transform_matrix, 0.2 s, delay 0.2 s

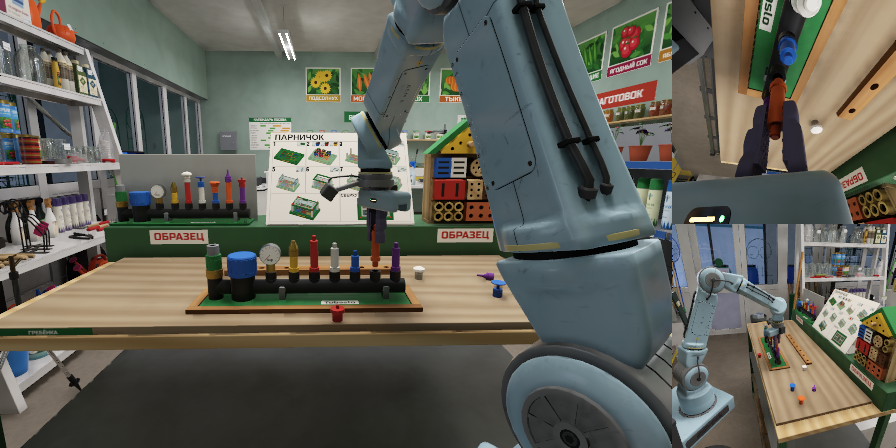R 445 -210 144, 0 0 -100, 96 -26 0, 13. Base. Camera 42 324 288, 67 -72 -18, -73 -69 0
matrix: 0.264 0.964 -0.001 0.445 0.964 -0.264 0.005 -0.210 0.004 -0.003 -1.000 0.144; gripper: 0.013
base: 0.000 0.000 0.000

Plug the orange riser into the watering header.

matrix: 0.266 0.964 0.000 0.445 0.964 -0.266 0.005 -0.209 0.005 -0.002 -1.000 0.142; gripper: 0.006
